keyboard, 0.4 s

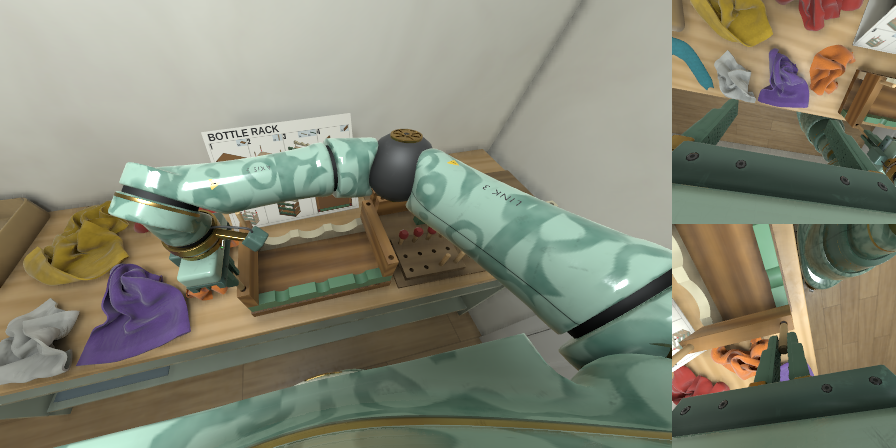R -195 392 175, 0 100 0, 20 0 -98, 10. L -527 177 228, 0 100 0, 98 0 20, 110. Base. Camera 596, 0 80 61, 100 0 0

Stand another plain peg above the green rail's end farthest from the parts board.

R> f10 w1 k1 l1 x10
